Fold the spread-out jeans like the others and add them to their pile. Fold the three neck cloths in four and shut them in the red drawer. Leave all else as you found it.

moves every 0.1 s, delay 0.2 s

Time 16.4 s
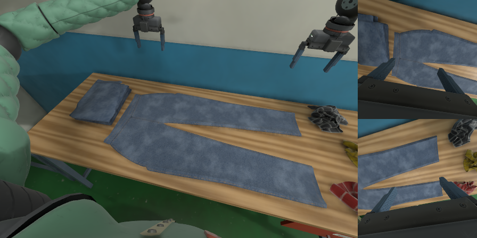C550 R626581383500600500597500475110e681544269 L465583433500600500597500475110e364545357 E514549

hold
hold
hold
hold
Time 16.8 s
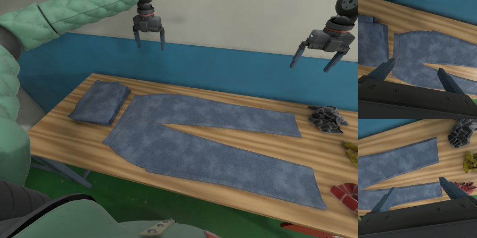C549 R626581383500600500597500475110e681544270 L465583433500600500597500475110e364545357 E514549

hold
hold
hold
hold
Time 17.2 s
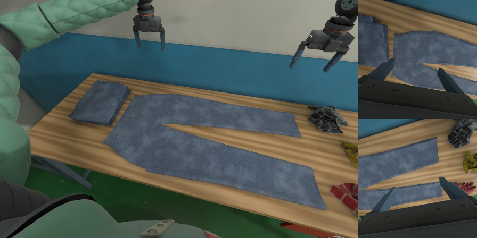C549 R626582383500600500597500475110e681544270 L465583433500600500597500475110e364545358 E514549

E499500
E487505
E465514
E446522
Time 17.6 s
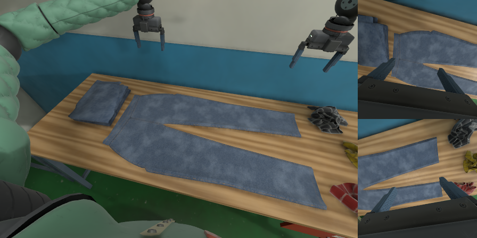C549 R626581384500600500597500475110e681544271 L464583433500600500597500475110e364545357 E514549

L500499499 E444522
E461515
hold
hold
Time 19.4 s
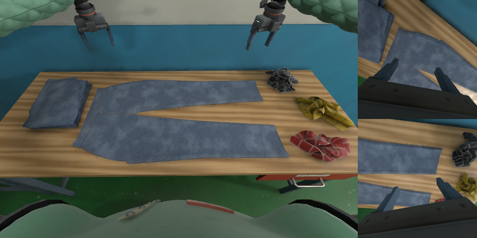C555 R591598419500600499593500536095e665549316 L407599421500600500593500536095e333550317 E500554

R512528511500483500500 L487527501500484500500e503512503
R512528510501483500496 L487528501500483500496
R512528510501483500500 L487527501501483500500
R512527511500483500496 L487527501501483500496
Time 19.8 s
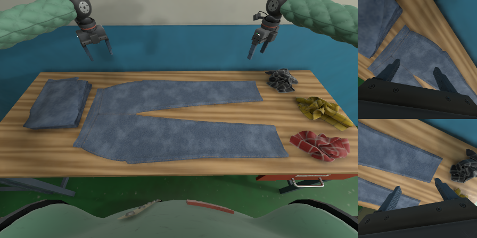C555 R596612425500600500581500559087e665554317 L401613422500600499581500559087e332555316 E500554

R513527511500483500500 L486527501500483500500
R512528510501484500495 L487527501500483500496
R512529511501483500500 L487528501501483500500
R512528511500483500496 L487527501500483500495e505510505
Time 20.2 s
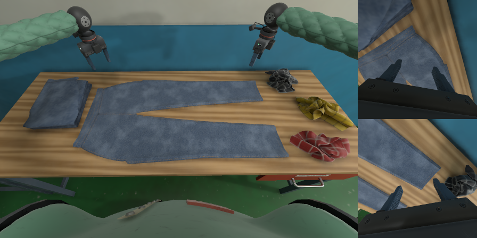C555 R602624430500600499563501578079e663559318 L396625423500600500563500578079e331560314 E500554

R512527511500483500500e487510513 L487526502500483500500
R512527510501483499496 L487526502500483500496
R512528511501483499500 L487528501501483500500
R512529510500483500496 L487527501501483500496
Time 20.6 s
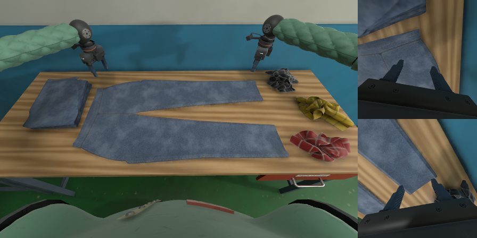C555 R607637435500600499540501591070e661563320 L390637424500600500540500591070e330564313 E500554

R512527511500483500500 L487526501500483500500
R512527510501484500500 L488526500500484500500
R509520508501487500500 L490520501500487501500
R507514505500491500500 L493514500500491501500
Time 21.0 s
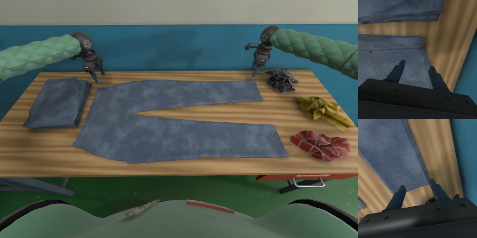C555 R613650440500600499515501599062e657569323 L384650425500600500515500599062e331569312 E500554

R504507502501495500500 L497507500501495500500e507503508
R501501500501498500497 L499501499501498500497e507502509
L500497499500500500497
L500498499500500500497
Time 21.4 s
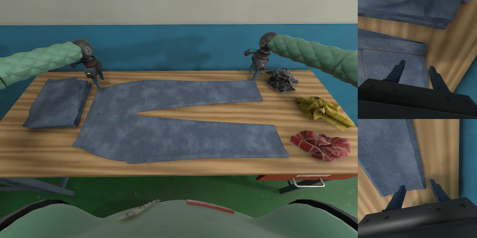C555 R616658443500600500500500600062e655572325 L381658426500600500500500600062e331571312 E500554

L500498499500500500500
hold
L501498499
hold
hold
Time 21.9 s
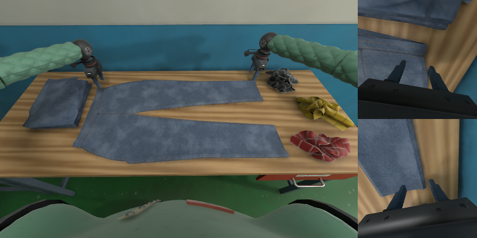C555 R616658443500600500499500600059e655572325 L381658426500600500500500600059e331571312 E500554

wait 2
R500497498 L500498499
L500497498
R501497498
hold
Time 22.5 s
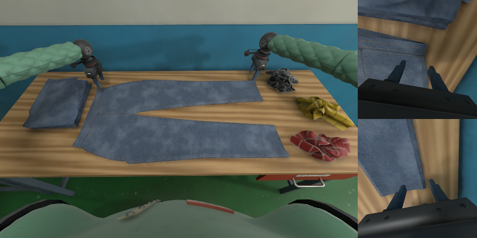C555 R616657443500600500500500600059e655572325 L381658426500600500500500600059e331571312 E500554

hold
hold
R500506499 L500505499
R500513498e488508511 L500513499
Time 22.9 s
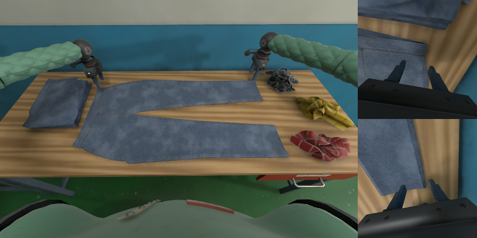C555 R616657443500600500500500600059e655572325 L381657426500600500500500600059e331571312 E500554

R500520498e487509511 L501520499
R500523498 L501523499
R500521498 L500521499
R500516498 L499516499
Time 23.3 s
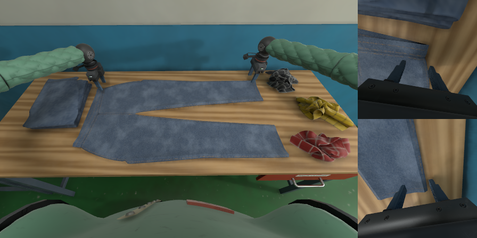C555 R616664443500600500500500600059e654573325 L381664426500600500500500600059e332574313 E500554

R500510499 L500511499
R501509498 L501508498
R500505498 L501504498
R500501499 L500501499
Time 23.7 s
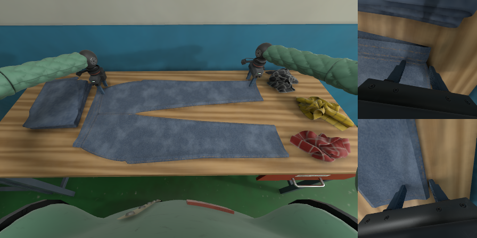C555 R616671442500600500500500600059e653577326 L381672426500600500500500600059e333577313 E500554

hold
R500499499
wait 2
R500501499 L500501499
R500503499 L500503499
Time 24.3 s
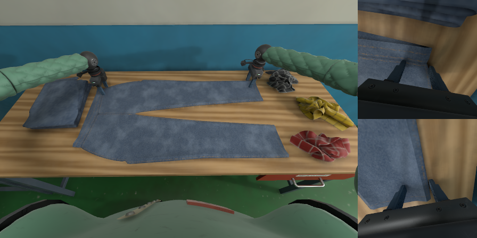C555 R616673442500600500500500600059e652578326 L381673426500600500500500600059e334578313 E500554

hold
L500502499
hold
hold
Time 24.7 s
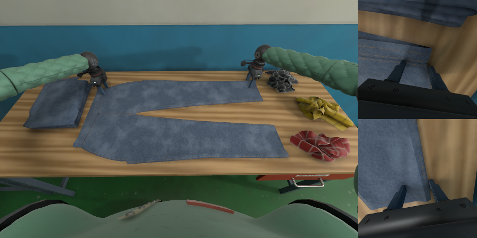C555 R616673443500600500500500600059e652578327 L381673426500600500500500600059e334578314 E500554

R500501499500500500494 L500502499501500500493
hold
hold
hold
R500501499501501500492 L500502499501500500493
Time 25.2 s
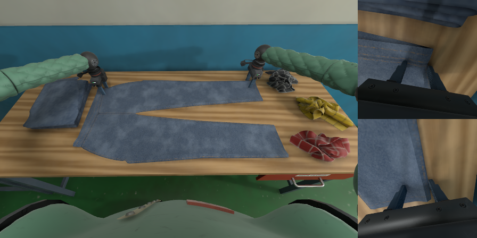C555 R616673443500600499500501600053e651579327 L381673426500600499500501600052e334578314 E500554

hold
R500501500501500500500
hold
R500501499501500500493 L500502500501501500492
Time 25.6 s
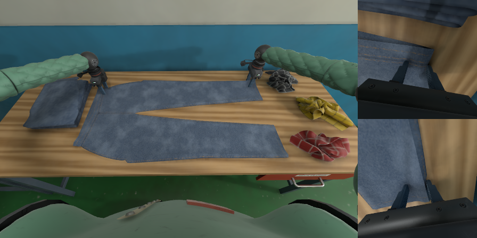C555 R616673443500600500500500600046e652579327 L381673426500600499499501600046e334579314 E500554

hold
hold
hold
R500501500500500500492 L500502499501500500492
hold
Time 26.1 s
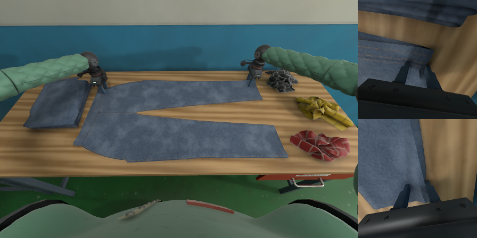C555 R616673443500600500500500600039e652579327 L381673426500600499500501600039e334579315 E500554

hold
hold
R500501499501500500493 L500502499501500500492
hold
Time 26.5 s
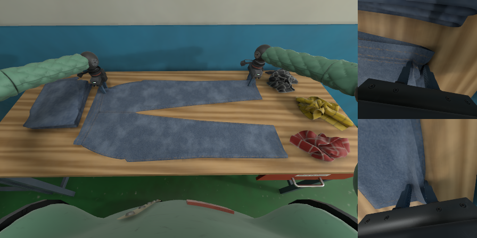C555 R616673443500600499500501600032e651579327 L381673426500600499500501600032e334579315 E500554

hold
hold
R501501499501500500492 L500502500501500500493
hold
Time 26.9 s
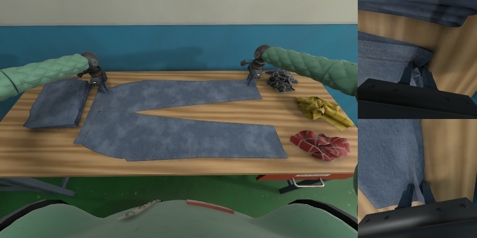C555 R616673443500600500500500600025e652579327 L381673426500600500500500600025e334579314 E500554

hold
hold
R500502500500500500494 L500502499500500500492
hold
hold
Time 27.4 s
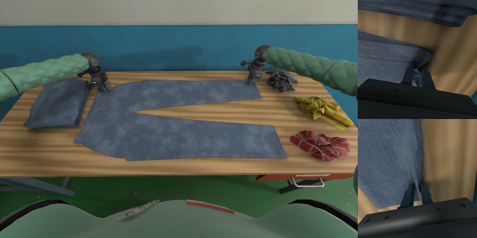C555 R616673443500600500500500600018e652579327 L381673426500600500500500600019e334579315 E500554

R501501499
R501501499501500500494 L499502499501500500494
R501502499501500500494 L499502499501500500494
hold
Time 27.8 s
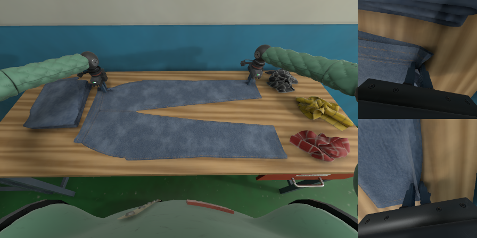C555 R616673443500600500500500600005e652579327 L381673426500600499499501600007e334579315 E500554

R501501499500500499500
hold
R501502499500500500490
hold
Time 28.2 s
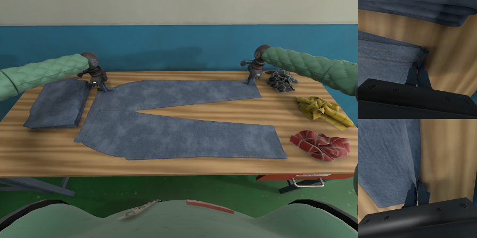C555 R616673443500600500500500600005e652579327 L381673426500600500499500600007e334579314 E500554

hold
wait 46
R501492499502500500500 L499495499502501500500e503498505
R501481498504500500500 L499487498504501500500
R500467494506500500500 L499476496506500501500
